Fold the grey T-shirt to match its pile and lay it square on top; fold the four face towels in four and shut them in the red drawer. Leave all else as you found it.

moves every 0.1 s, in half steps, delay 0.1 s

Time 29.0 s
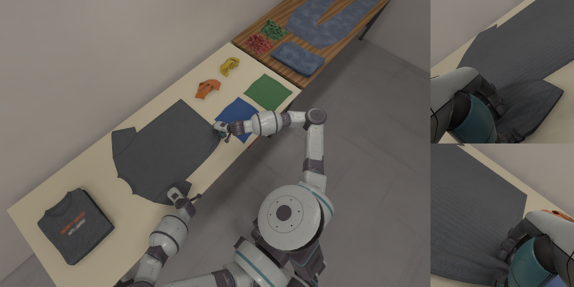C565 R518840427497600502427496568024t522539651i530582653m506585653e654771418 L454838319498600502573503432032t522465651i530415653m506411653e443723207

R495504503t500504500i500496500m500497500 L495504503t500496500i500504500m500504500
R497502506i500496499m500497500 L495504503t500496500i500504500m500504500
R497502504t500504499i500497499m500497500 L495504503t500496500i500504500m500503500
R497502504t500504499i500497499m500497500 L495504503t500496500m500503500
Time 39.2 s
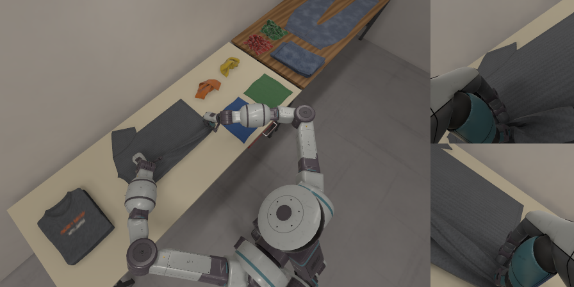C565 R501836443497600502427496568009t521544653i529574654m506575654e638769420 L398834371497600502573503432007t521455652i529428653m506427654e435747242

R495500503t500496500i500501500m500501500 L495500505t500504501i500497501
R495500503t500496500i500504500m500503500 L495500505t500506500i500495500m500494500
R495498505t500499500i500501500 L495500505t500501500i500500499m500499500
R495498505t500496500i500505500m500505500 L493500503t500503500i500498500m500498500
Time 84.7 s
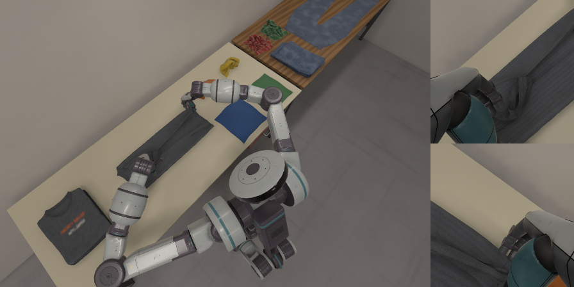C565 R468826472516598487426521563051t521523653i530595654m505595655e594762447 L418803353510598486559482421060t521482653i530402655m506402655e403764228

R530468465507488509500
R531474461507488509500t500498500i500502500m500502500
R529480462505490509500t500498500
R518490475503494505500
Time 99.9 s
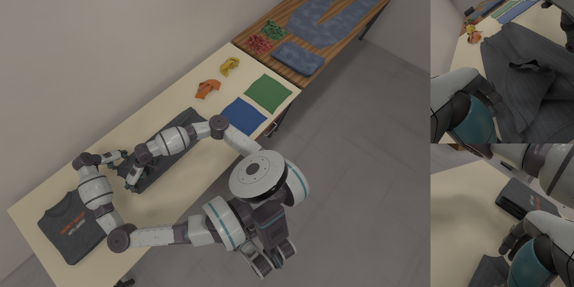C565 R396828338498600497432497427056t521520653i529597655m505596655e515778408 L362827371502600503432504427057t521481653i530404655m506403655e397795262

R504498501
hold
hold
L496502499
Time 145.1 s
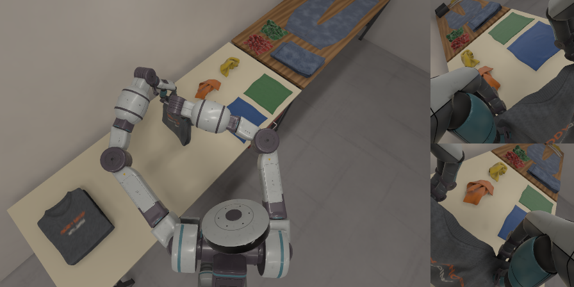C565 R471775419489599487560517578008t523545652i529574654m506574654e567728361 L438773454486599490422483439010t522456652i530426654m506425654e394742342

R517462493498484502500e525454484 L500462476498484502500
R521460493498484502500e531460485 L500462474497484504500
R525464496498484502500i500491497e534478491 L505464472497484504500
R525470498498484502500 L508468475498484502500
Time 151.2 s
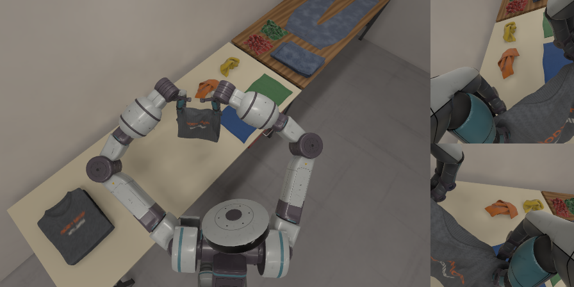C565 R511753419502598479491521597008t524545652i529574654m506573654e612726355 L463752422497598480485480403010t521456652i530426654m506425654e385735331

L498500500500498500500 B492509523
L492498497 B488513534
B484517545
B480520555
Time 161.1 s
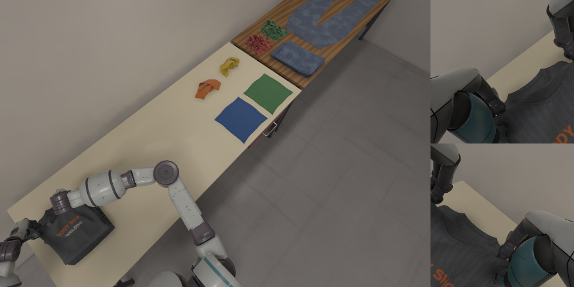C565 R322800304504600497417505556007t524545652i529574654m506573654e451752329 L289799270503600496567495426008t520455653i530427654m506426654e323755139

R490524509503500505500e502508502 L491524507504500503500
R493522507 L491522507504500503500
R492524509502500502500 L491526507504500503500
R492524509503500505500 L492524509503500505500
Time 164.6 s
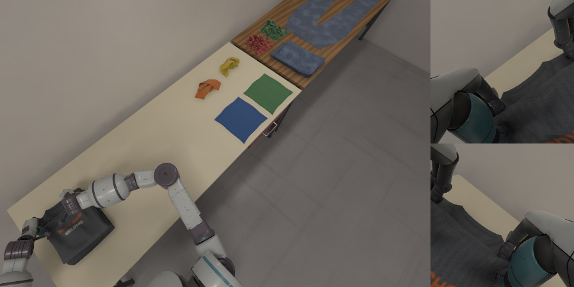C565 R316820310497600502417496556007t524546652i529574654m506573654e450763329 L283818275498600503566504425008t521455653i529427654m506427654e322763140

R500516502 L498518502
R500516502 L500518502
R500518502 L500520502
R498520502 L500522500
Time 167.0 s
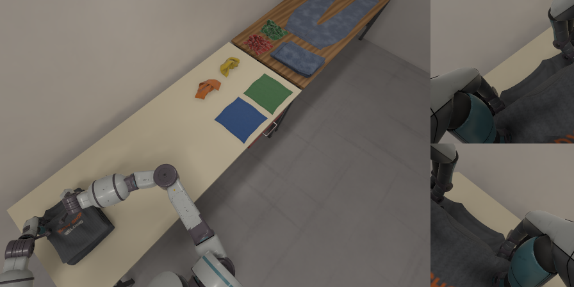C565 R315823310498600501418498557017t522540653i530577654m505578654e449765329 L282821276499600502566503425017t521460653i529424654m506423654e322764141

R495504505t498491500i500506500m500504500 L495504503498500500500t501507500i500493500m500494500
R495504505500502498500t498494500i500502500m500501500 L493506503498500498500t501505501i500496500m500498500
R495504505t499492500i500503500m500504500 L493506503t500508501i500494500m500496500
R495504503498502498500i500501500e494494497 L493506503i500498500m500498500e501496506
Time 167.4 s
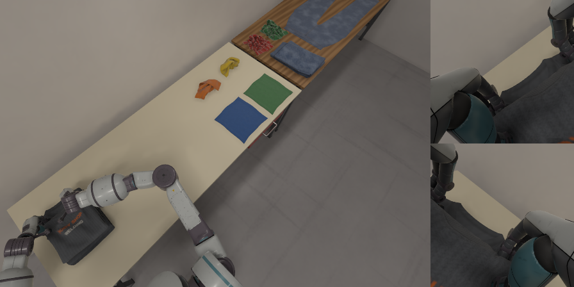C565 R314823311499600501418499558028t521533653i530583654m506581654e448765328 L281821276499600501566501425028t522466653i530417655m506418654e322764143

R495502503t499492500i500504500m500506500 L495504503t500510500i500496500m500495500e499494506
R493502503t499495500i500502500m500503500 L495504503498500500500t500506500i499500500m500498500
R495504505t500493500i500505500m500505500 L495504503498500498500t500508500i500497500m500496500
R493502505500500500500i500503500m500502500 L495504503
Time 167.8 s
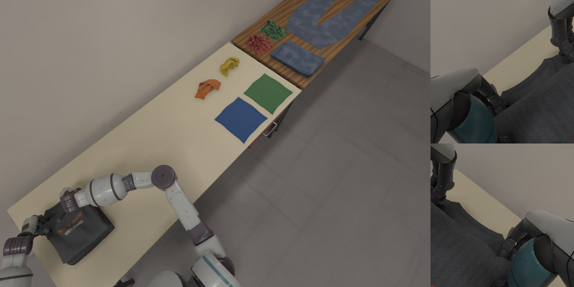C565 R313823312500600500419500558039t520527653i530586654m506586654e447765328 L280821277500600500566500425038t522473653i530414655m506414654e322763144

R495502503498502498500t501492500i500506500m500505500 L495504503t499508500i500494500m500495500
R495502503t500495500i500503500m500503500 L495504503498500500500t499505500i500497500m500498500
R495502503t501493500i500505500m500506500 L495504503t499508500i500495500m500495500
R495504503t501496500i500503500m500503500 L495504503t500505500i500498500m500497500
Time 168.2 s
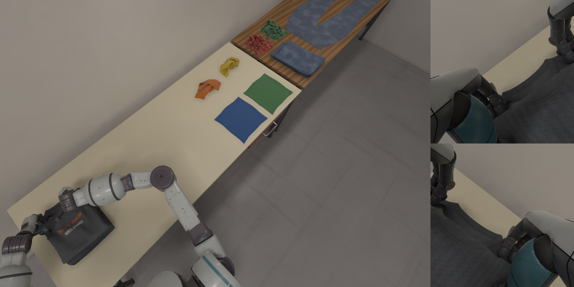C565 R312823313501600499419501559050t521520653i530591654m506591654e446765327 L279821278501600499567499425049t521479653i530409655m506410654e322763146

R495502503498502500500t501494500i500505500m500505500 L495502503498500500500t500508500i500495500m500494500
R495502503t500496500i500503500m500503500 L496502501t500505500i500497500m500497500
R495502503t500494500i500505500m500505500 L493502503t500507500i500495500m500495500
R495502503500500498500t500497500i500503500m500503500 L493504503500498498500t500504500i500497500m500498500
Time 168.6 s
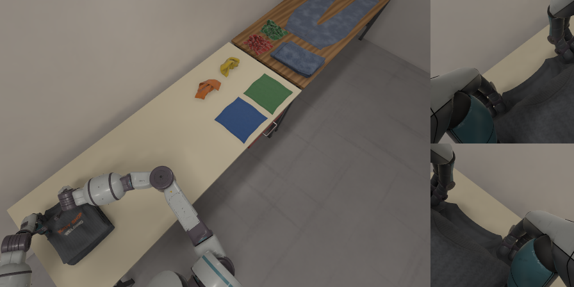C565 R311823314502600498420502560060t521515653i530596654m506596655e445765326 L279821278501600498567497425060t522484653i530405655m506404654e321763148

R493502503t500495500i500504500m500504500 L495502503t499506500i500495500m500495500
R493502503500502498500 L495502503498500498500
Lt499503500
R500500502t501499500
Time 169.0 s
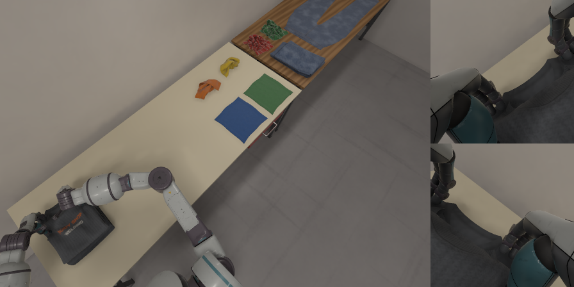C565 R310823314503600498420504560069t521511653i530600654m506601655e444765325 L278821279503600497567496426070t521489653i530400655m506399654e321763149

Rt501501501 Lt499500500
Lt499499500
R500500500498500500500t501502501 L500500500t500498500
R500488502495502495500t501502500 L498488502495498495500t500498500
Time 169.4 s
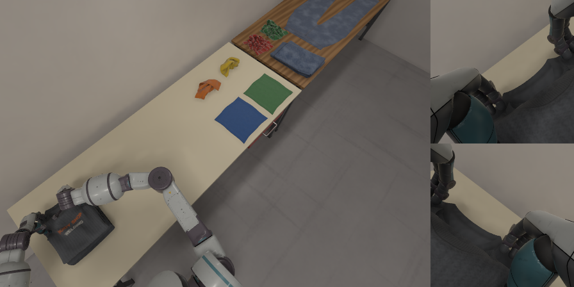C565 R310823314503600498420503560068t521512653i530601654m506601655e443765325 L278821279503600497567496426069t521489653i530399655m506399654e321763149

R500474502490504488500t500502500 L498474502489496490500t500498500
R498466500487506482500t500502500 L500466502484496485500t500498500
R500466498483508479500 L502466500481496483500t500498500
R508472491483508479500 L507470495481494483500
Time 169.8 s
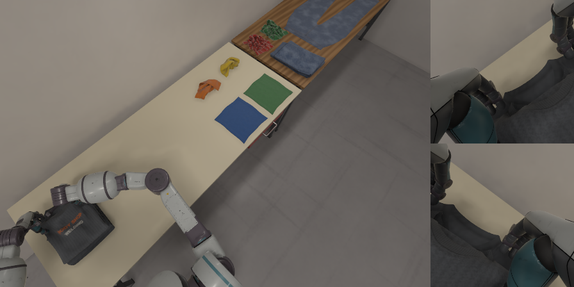C565 R311818314512599490423516562066t522514654i530601654m506601655e440763323 L278816279511599489568485428067t521487653i530399655m506399654e322761154

R514478488485508481500 L514478488481492483500
R519486483487508484500 L519486481484492485500
R519490481490506488500e493488493 L519490481488494488500e501484508
R515496484493502493500 L513496486
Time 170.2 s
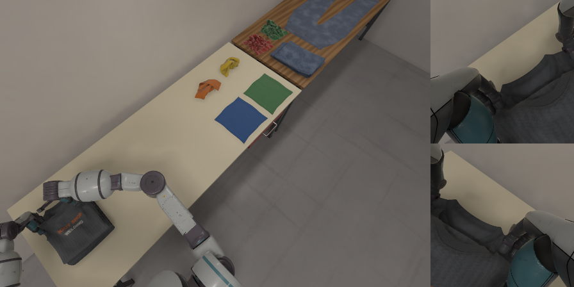C565 R314814311523595478430532564066t522514654i530601654m506601655e436761319 L281812276523595479569469434066t522486653i530399655m506399654e322758161

L507498495496498497500
hold
hold
hold
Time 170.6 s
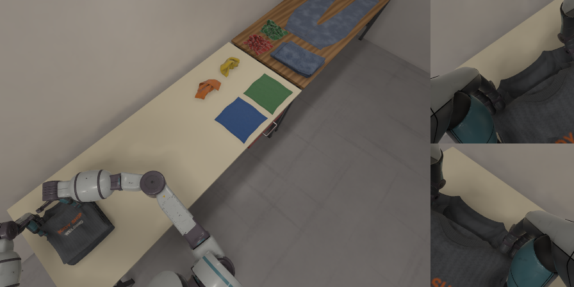C565 R316814310525594477431534564066t522514654i530601654m506601655e436760318 L283812274525594477569466436066t522486653i530399655m506399654e323756161

hold
hold
L500500498
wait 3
R500512500 L500510500
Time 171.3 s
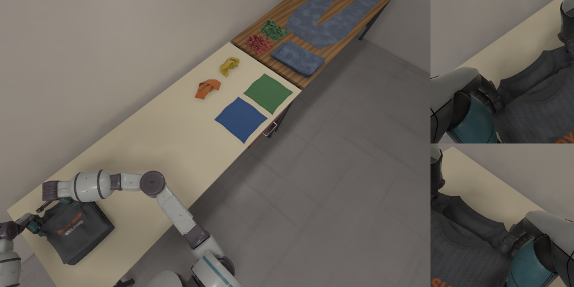C565 R316814310525594477431534564066t522514654i530601654m506601655e436760318 L283812274525594477569466436066t522486653i530399655m506399654e323756161

R500524500 L500522500
R500526500 L500526500
R498520502 L500522500
R500514500 L500516500
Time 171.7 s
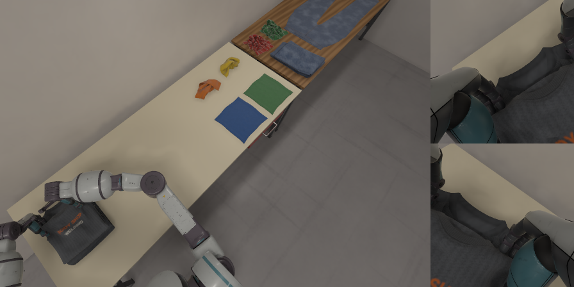C565 R316818310525594477431534564066t522514654i530601654m506601655e436762319 L283816274525594477569466436066t522486653i530399655m506399654e322758161

R500514500 L500512500
R500510500 L500508500
R500506500
hold
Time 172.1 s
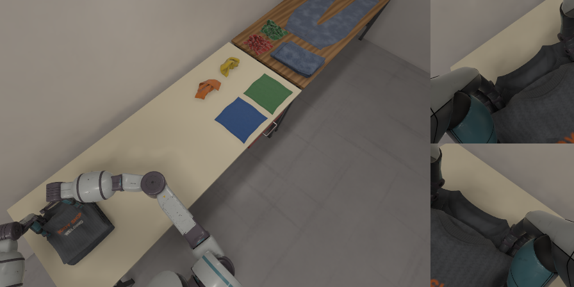C565 R316820310525594477431534564066t522514654i530601654m506601655e436764319 L283818274525594477569466436066t522486653i530399655m506399654e322759161

hold
R500502500 L500504500
R500506500 L500506500i500499500
L500506500
hold
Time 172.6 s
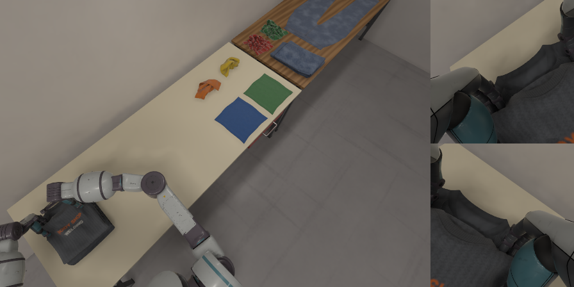C565 R316821310525594477431534564066t522514654i530601654m506601655e436764319 L283819274525594477569466436066t522486653i530399655m506399654e322759161

hold
hold
R500504500 L500506500
R500508500 L500508500
Lm501499500
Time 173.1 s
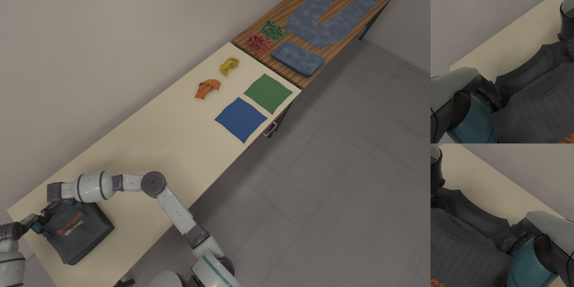C565 R316821310525594477431534564066t522514654i530601654m506601655e436764319 L283819274525594477569466436066t522486653i530399655m506399654e322760161

hold
Ri500501500
Rm500501500
hold
R500506500 Lm500498501
R500508500m501502501
R498508500
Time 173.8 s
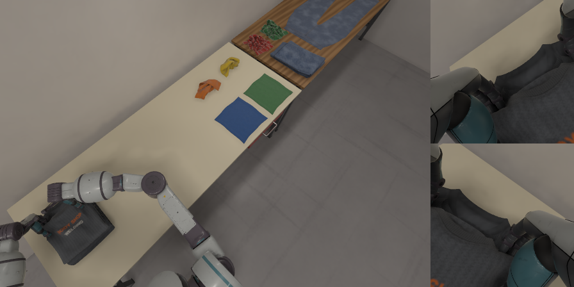C565 R316822310525594477431534564066t522514654i530601654m506600654e436765319 L283819274525594477569466436067t522486653i530399655m506399654e322760160

Ri500501501 Li499500500
L498506500m499498500
R500508500
Rm500503501
Ri500502500 L498504502i500501500
R495508503 L495506503
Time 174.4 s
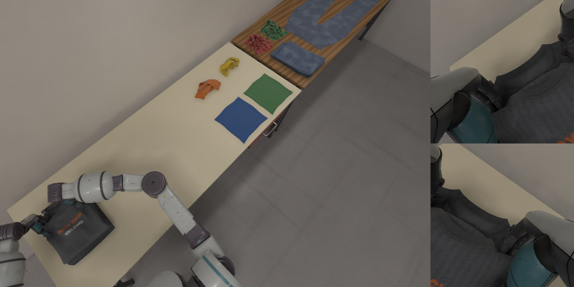C565 R316822310524594477431533564065t522514654i530600655m506601654e436765319 L283819274525594477569466436067t522486653i529398655m505399654e322760160

R490508509 L491506507
R488510510m499503500 L488506510i501500500m500499501
R490508511i500504500 L488504510
R490508512 L488504510
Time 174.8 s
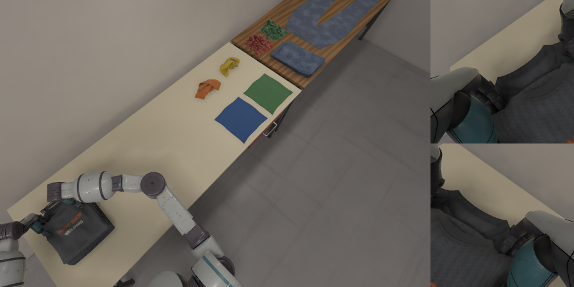C565 R314822311524594477431534564065t522514654i530598655m506601655e435765318 L282819275525594477569466436066t522486653i529400654m505399654e322760162

R490508512i501507500 L488504510
R488508512500502498500 L488504512
R488508512i501508500 L488504510i500499500m501497500
R488508512 L488504510e502496514
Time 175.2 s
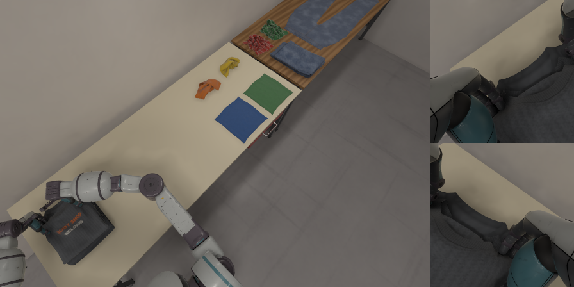C565 R313822312525594477431534564065t522514654i530598655m505601654e433765317 L280820277525594477569466436066t522486653i530400654m505400655e323761165

R490508512i500509500m500502501 L488504510i500498500m500497500e501496516
R490508512 L488504512i500498501e501498516
R489510514i500509500e491496490 L488506512i500498501m500497501e502500514
R487510514 L486506510
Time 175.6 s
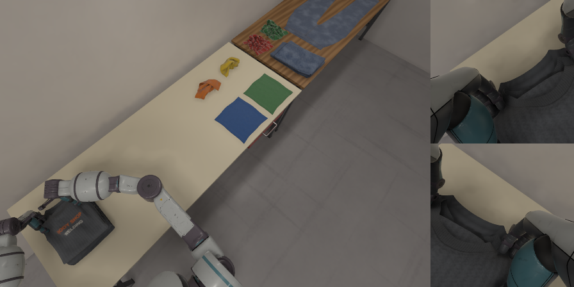C565 R311822314525594477431534564066t522514654i530600654m505602655e431766315 L278820279525594477569466436066t522486653i530400655m506399654e323760168

R487510514i500508500 L486506510i499496500
R488512510m501502500 L488508510
R488510512i500507500 L488506510
L490506509i500496500
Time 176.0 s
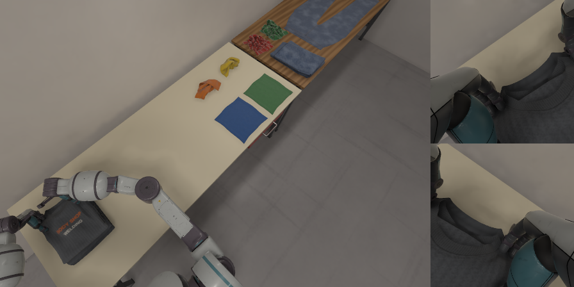C565 R309822316525594477431534564066t522514654i530601654m506602655e429765313 L276820281525594477569466436066t522486653i529400655m506399655e323760171

Rm500502500 Lm499498500
hold
Li501495499
hold
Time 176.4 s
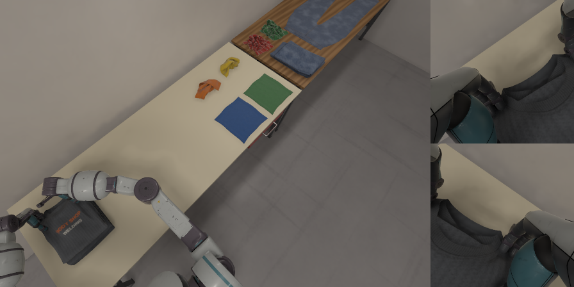C565 R308822317525594477431534564067t522514654i530601654m506602655e428765312 L275820281525594477569466436066t522486653i529400655m506398655e324761172

Rm499501500 Lm500498500
hold
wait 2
R499478504 L496476501i500498501
R500448502i500507501 L498446500
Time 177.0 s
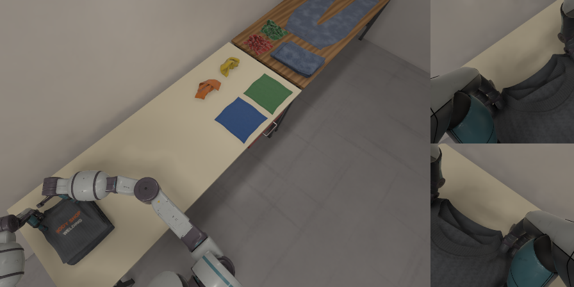C565 R308822317524594477431533564067t522514654i530601654m506602654e428765312 L275820282525594477569466436067t522486653i530398654m506398654e324761172

R507426495i500502501m500499500 L505426493i500500501m501500500
R519426483i500495500e517462509 L517428481i500502500m500502500e503466480
R531432473i500494500e529462521 L527436470i500503500e502466464
R538442468i500495500e533462524 L534442465e495466455
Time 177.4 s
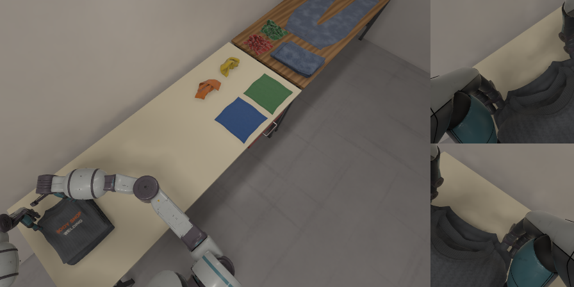C565 R309810316525594477431534564069t522514654i530606655m505602655e429759313 L276808280525594477569466436068t522486653i530397655m506397655e324755170

R542448465i500498500 L537452460
R545450463 L539452458
R547456459 L542460454
R547454459 L542458454
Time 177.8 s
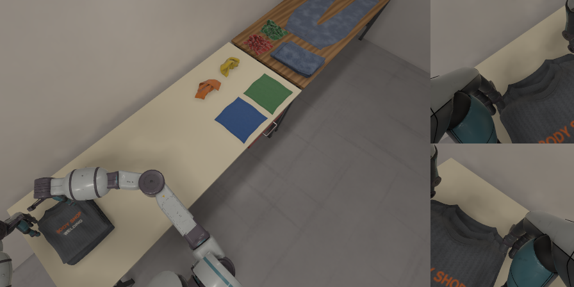C565 R318799309525594477431533565066t522514654i530601655m505602655e437752318 L283797272525594477569466436067t521486653i530399655m506399655e323750159

R547454459500498500500 L544456455500502500500
R549454460500496502500e536470518 L544456455502504500500e503484444
R549454460502494502500 L544458455502504500500e505484446
R551456460502494502500 L546458453502504502500e507482444
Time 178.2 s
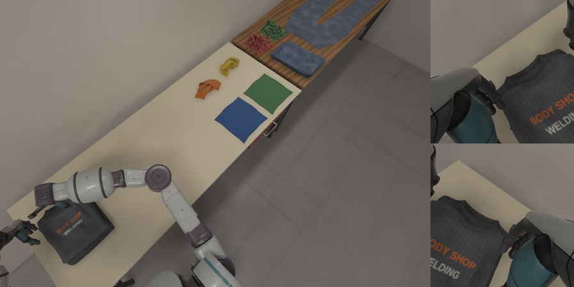C565 R327790301524595478430532564066t522514654i530601655m505602655e444747323 L292788263523595478568468435067t521486653i530399655m506399655e324747148

R550458458502494502500 L546460453502506502500
R552462458502494502500 L546462453504506503500
R552462456502494502500 L546466453504506501500
R554462456502496502500 L549466451504504501500
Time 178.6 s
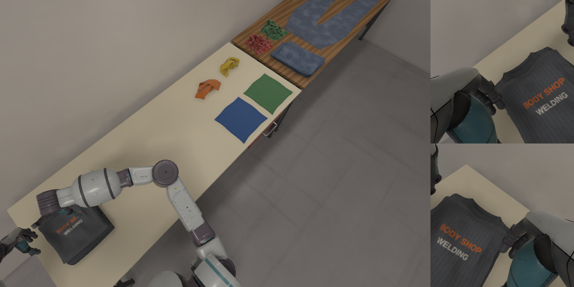C565 R338781292522596481427529562066t522514654i530601655m505602655e452742327 L302780253520596479567471432067t521486653i530399655m506399655e325745136

R556466457502496502500 L551468452502504502500e511496447
R554472458502494500500 L548472455502504502500e512492451
R535482473502496500500 L531482471
R512492490 L510494488500502498500
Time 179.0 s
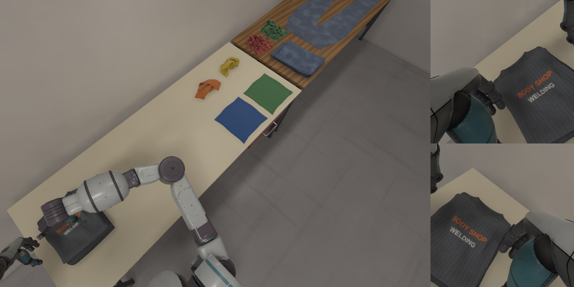C565 R349774284520597484424526560066t522514654i530601655m505602655e458739330 L312774243517597481565474429067t521486653i530399655m506399655e327744124

hold
hold
hold
L502498500
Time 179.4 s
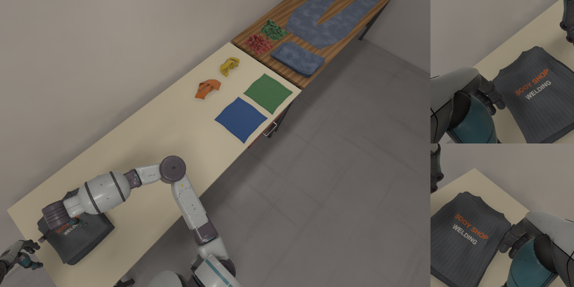C565 R350773282520597484424526560066t522514654i530601655m505602655e459738330 L313773242517597481565474428067t521486653i530399655m506399655e328744123

R502498498 L504496501
R502498498
hold
hold
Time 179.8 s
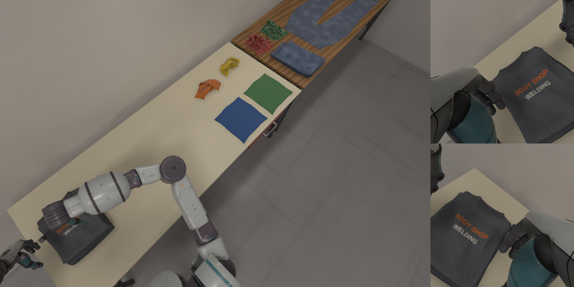C565 R351773282520597484424526559066t522514654i530601655m505602655e459738330 L313773242517597481565474428067t521486653i530399655m506399655e328744123

hold
R498506524503488507500e522508514
R496514550504476515500e542520527
R495520566505472519500e553534535
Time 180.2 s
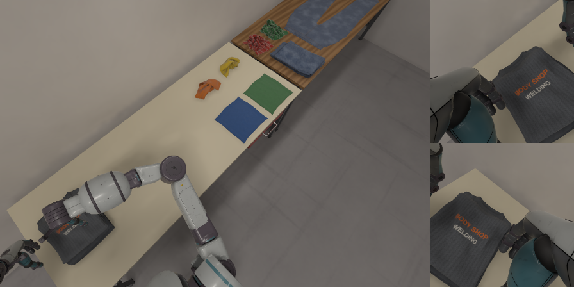C565 R350773283519597486422524557066t522514654i530601655m505602655e460739330 L313773242518597481565474428067t521486653i530399655m506399655e328744123

R495522566505470519500
R493522564507470519500
R492524560505470519500
R492526558505472519500
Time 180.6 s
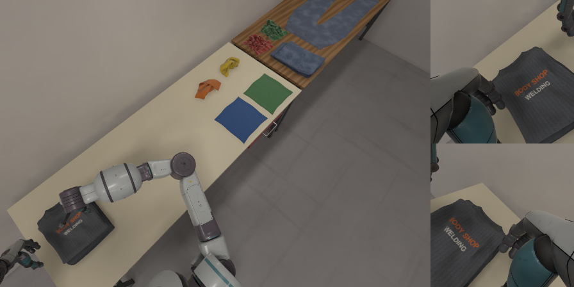C565 R349777297509599493409512540066t522514654i530601655m505602655e470746337 L313773242517597481565474428067t521486653i530399655m506399655e328745123

R490528557505472519500
R491530555505470519500e547548522
R487530553505470521500e543548519
R485530552507472521500e536544514
